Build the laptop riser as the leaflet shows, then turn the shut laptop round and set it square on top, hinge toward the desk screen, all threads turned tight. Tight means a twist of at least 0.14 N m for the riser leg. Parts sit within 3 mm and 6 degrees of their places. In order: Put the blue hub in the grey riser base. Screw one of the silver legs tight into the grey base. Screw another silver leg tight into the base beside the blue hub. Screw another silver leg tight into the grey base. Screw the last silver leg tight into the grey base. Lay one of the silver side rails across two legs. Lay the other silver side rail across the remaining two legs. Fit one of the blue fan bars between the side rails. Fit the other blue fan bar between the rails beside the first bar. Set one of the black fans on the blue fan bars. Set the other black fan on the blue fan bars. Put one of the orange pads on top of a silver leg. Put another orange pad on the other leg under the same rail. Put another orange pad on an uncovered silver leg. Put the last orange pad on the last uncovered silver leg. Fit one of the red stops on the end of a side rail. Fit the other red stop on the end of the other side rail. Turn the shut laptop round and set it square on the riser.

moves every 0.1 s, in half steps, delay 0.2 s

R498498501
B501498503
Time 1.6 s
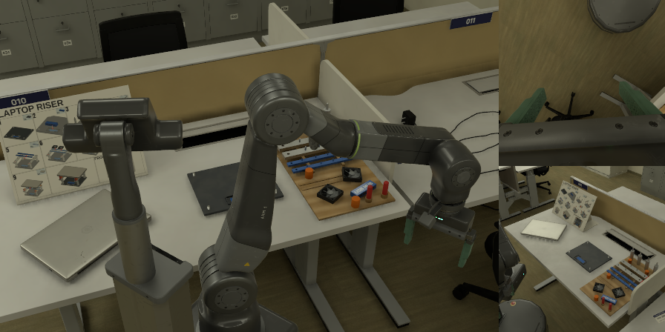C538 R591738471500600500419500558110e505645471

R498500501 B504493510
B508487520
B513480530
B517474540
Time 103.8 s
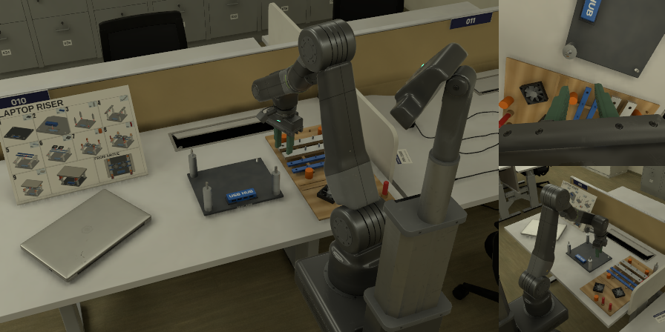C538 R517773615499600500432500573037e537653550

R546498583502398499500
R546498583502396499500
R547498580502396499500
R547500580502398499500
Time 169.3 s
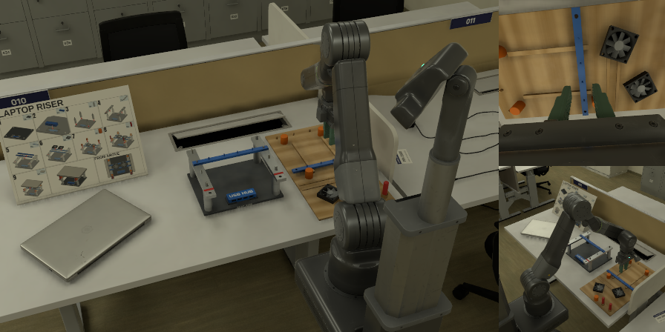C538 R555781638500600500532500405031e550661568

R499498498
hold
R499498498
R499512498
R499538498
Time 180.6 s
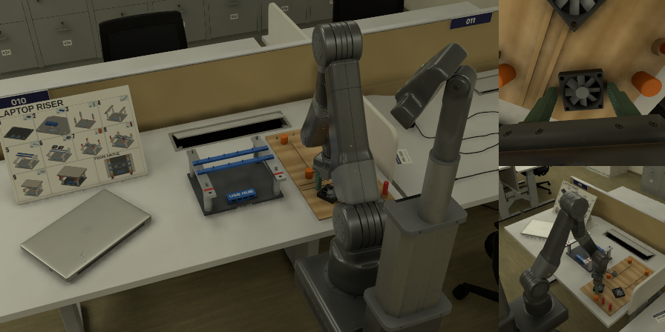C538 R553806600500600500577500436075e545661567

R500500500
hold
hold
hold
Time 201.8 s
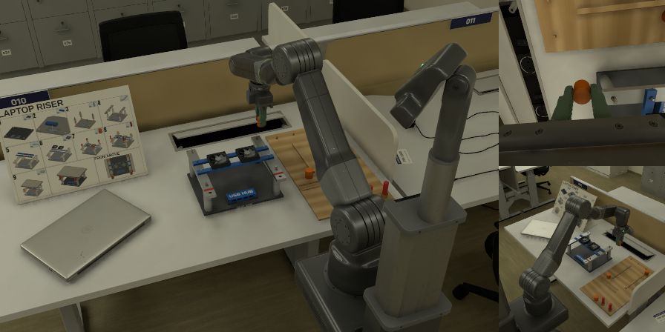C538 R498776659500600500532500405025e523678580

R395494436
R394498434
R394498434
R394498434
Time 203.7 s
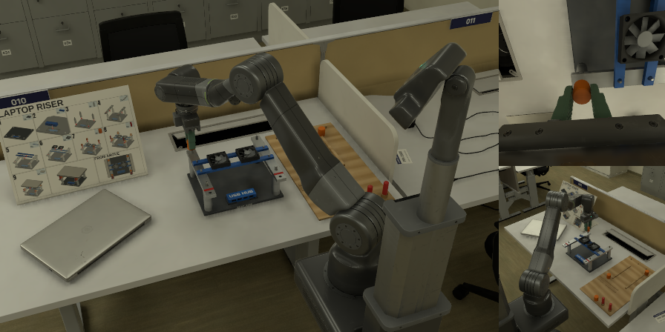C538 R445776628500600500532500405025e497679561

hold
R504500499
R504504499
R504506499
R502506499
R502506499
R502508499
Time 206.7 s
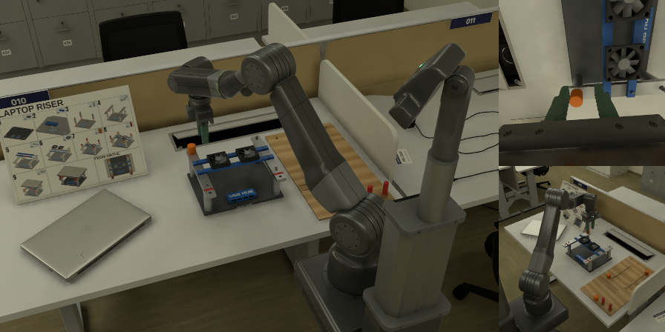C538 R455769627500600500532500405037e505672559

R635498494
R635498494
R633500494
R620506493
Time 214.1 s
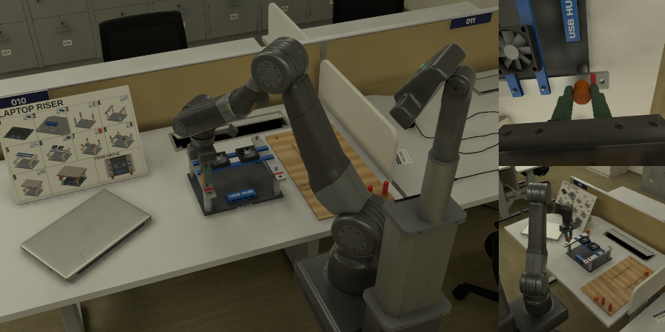C538 R459777586500600500532500405025e510658537

R502508499
R503508501
R504506500
R504506499
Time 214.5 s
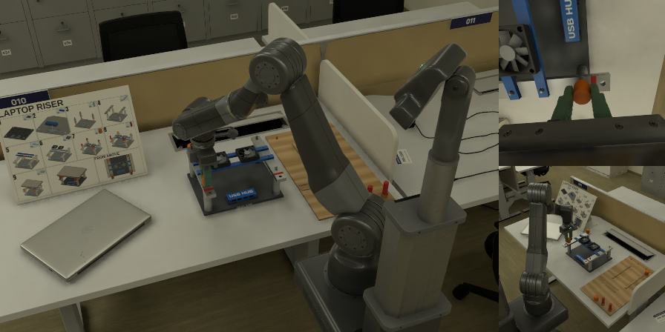C538 R459779586500600500532500405025e509659537

R504506499
hold
hold
R502498499500500500512
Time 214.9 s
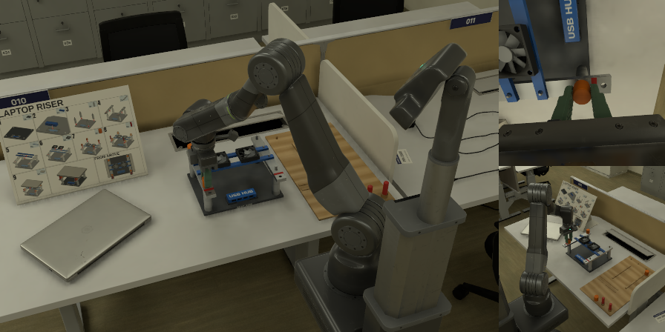C538 R459780586500600500532500405025e508660538

hold
R502496499
hold
hold
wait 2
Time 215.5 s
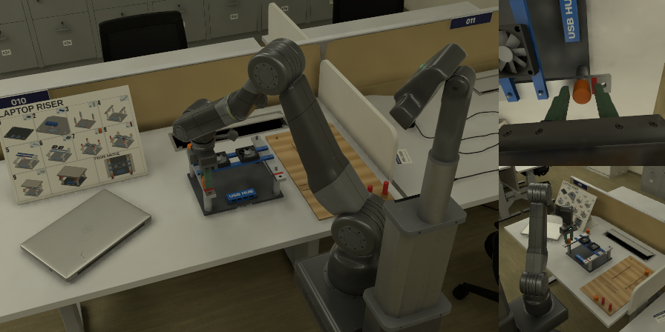C538 R459780586500600500532500405037e508660538

hold
R504470499500498500500
R509442505500496500500
R534438532500486500500
R563454561500476500500
R583476583500472500500
R592492590500472500503
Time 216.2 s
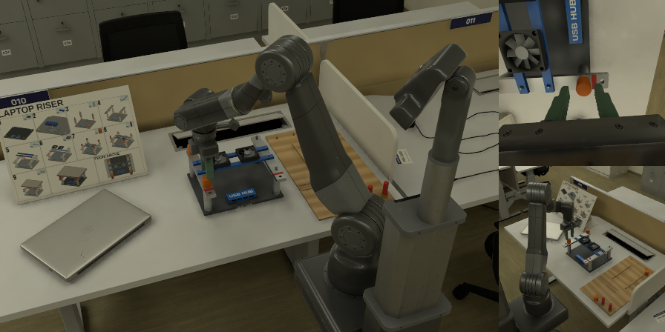C538 R462771589500600500537500407037e514656536

R593500592500472500500
R592498590502472499500
R592498590502474499500
R593498592502474499500
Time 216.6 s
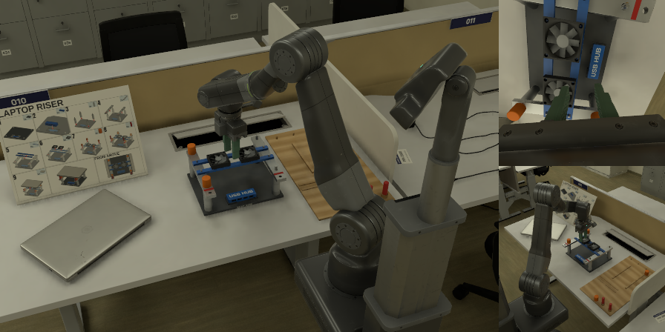C538 R480768608500600499555499417037e521656545

R593500592502474499500
R592498590502474499500
R592498590500472500500
R592498590500472500500
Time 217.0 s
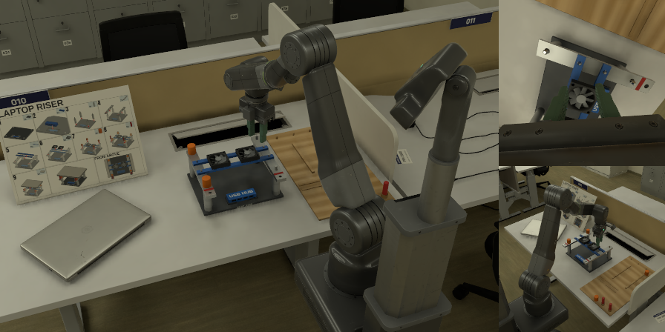C538 R500768628500600500571500429040e528659555

R589504587502474499503
R582506581502476499500
R567512566502484499500
R553518552
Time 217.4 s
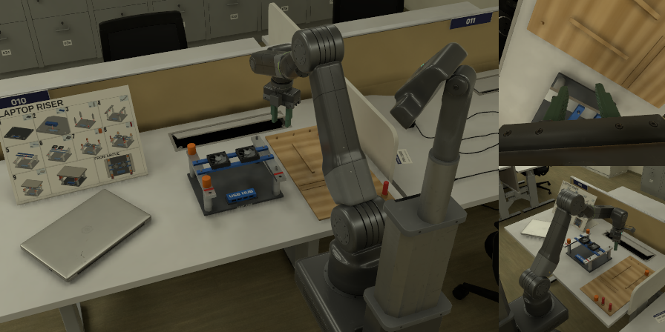C538 R519768648500600500583500445040e534664568

R545524542502498499503
R542528539500500500503
R540530540
R542532539
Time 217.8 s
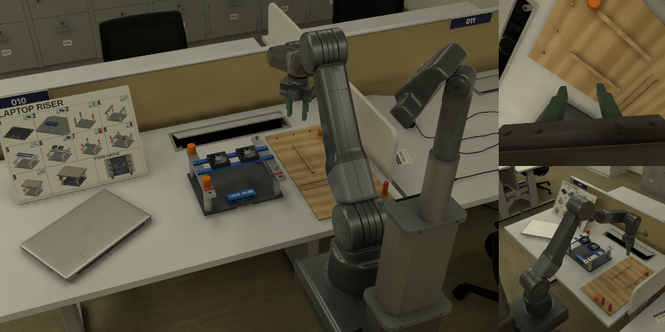C538 R532772660500600500587500451043e539671578

R542532539
R541532538
R540532540
R540532540
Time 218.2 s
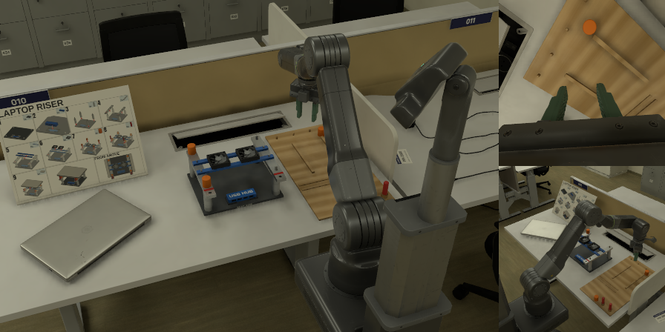C538 R540779669500600500587500451043e542679587

R542532539
R539530538
R536528535
R531524529
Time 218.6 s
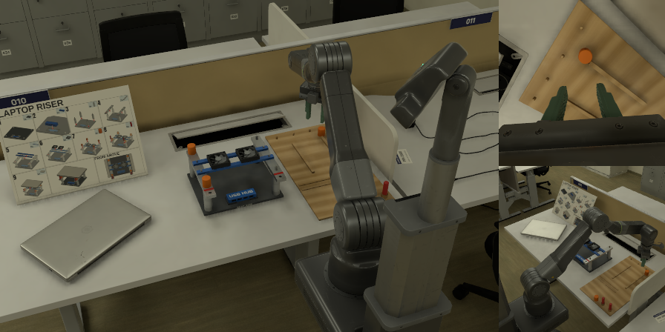C538 R549787678500600500587500451043e546688595

R519514514
hold
hold
hold
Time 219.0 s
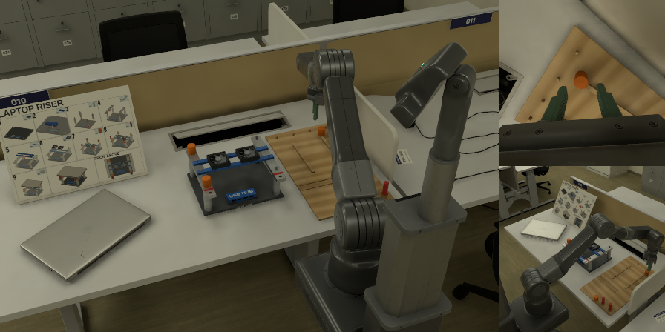C538 R556792685500600500587500451043e549695600

hold
R497498499
R495498498
hold
hold
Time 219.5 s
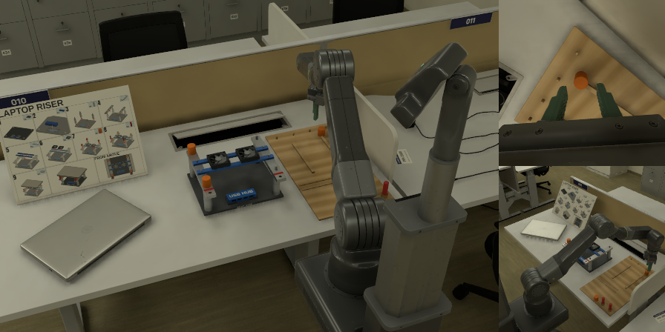C538 R555792685500600500587500451043e549695600

hold
R499522498
R499546496
R499556498
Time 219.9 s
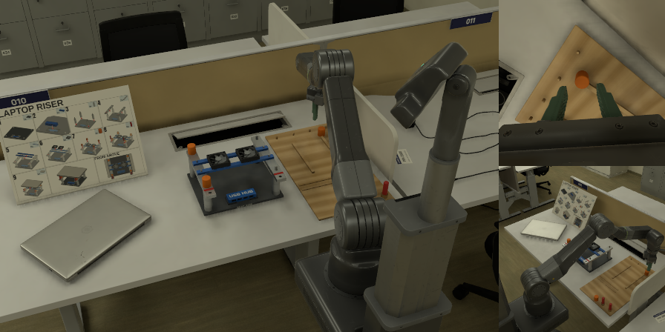C538 R555792685500600500587500451043e549695600

R499546498
R501528497
R501510497
hold
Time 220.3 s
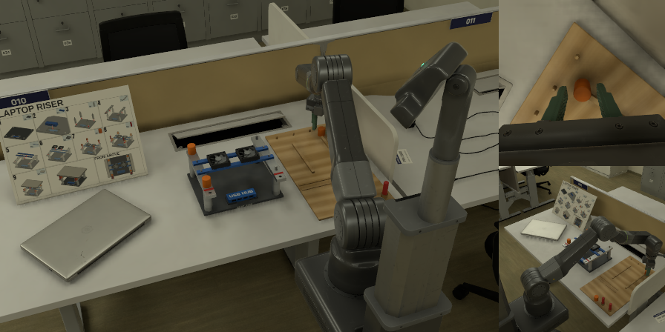C538 R555803684500600500587500451043e548700603

hold
R499498498502500499474
hold
R499500496
hold
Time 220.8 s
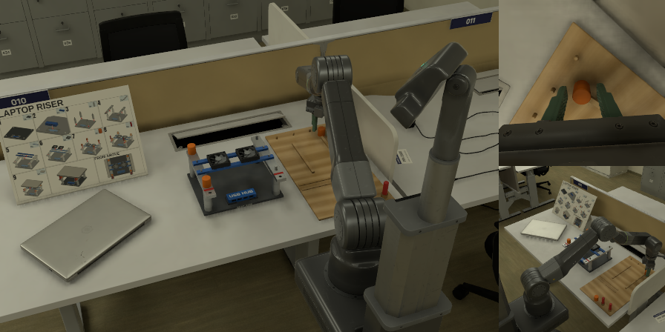C538 R555804685500600500587500451043e548701603

hold
R499498498
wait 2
R497472497500500500490
R491444493
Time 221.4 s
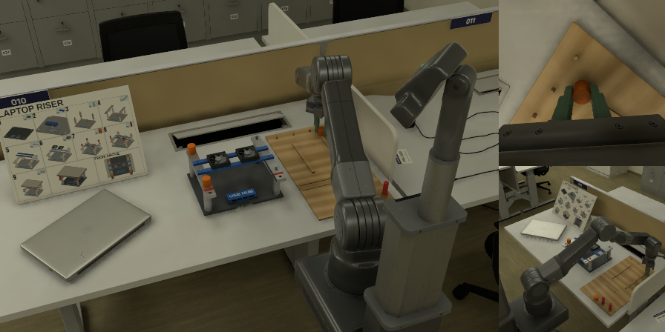C538 R555804684500600501587500451024e548701603

R473420481
R454410465
R438406458
R431412452
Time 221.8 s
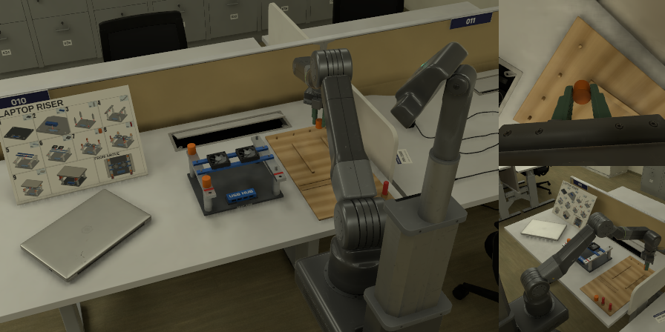C538 R552795683500600501587500451024e547694599

R423428447
R414444440
R406468436
R402486433
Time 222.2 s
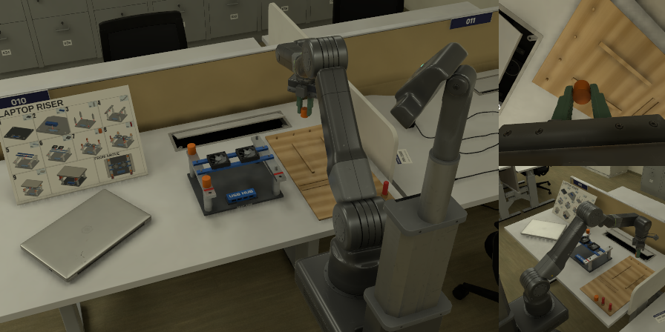C538 R536775671500600501587500451024e541680588

R400498432
R401498430
R404498433
R411500439
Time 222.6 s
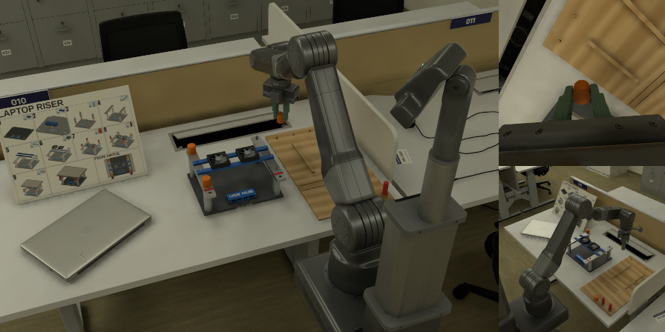C538 R514772657500600501587500451024e532672577

R435510455
R463520472
R487516488498500501500
hold
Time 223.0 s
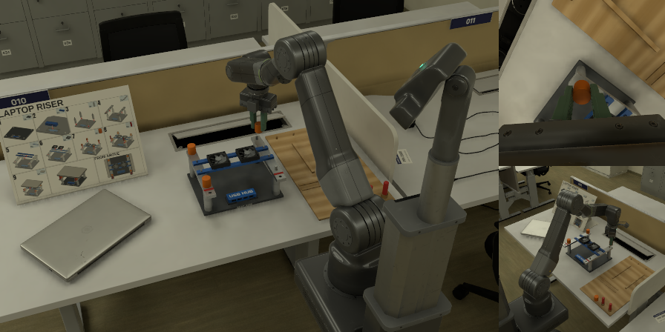C538 R498774646500600501587500451024e524669569

R502498499
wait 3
R504498499
hold
R504498499
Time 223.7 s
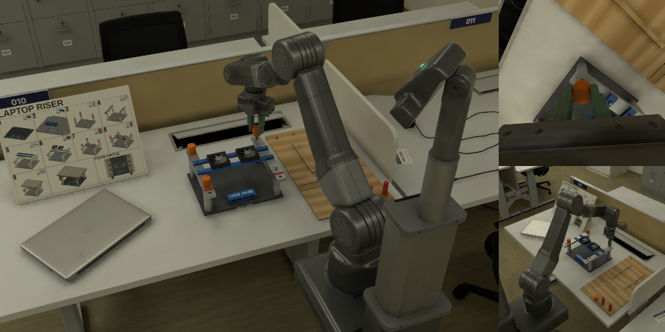C538 R497775645500600500587500451024e522670570

hold
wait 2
R502500499
R502502499
R502506499
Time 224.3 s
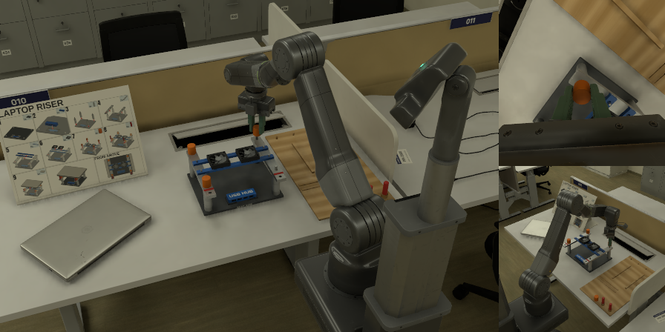C538 R497775645500600500587500451024e523669570

R501508497
R501508497
R499508498
R502508499
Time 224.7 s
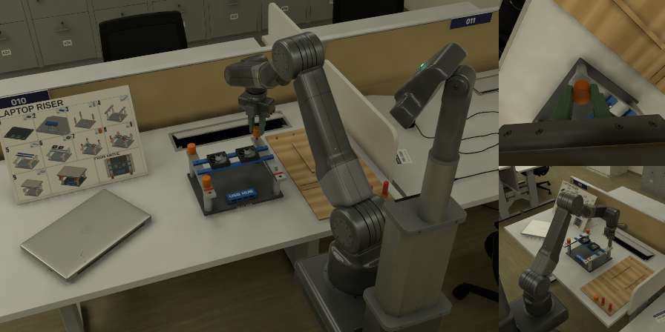C538 R497777645500600500587500451024e522670570

R502508499
R502508499
R502510499
hold
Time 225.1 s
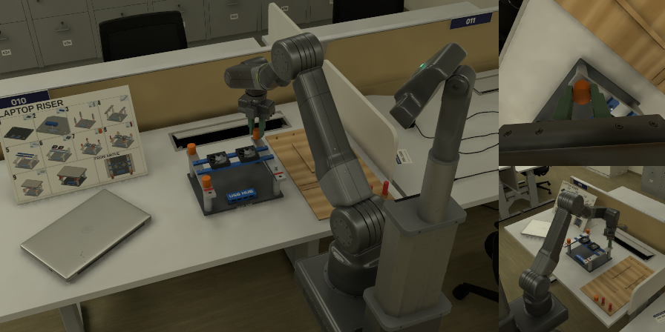C538 R497779645500600500587500451024e522671571

R502502499
hold
hold
R502498499500500500513
R502496499
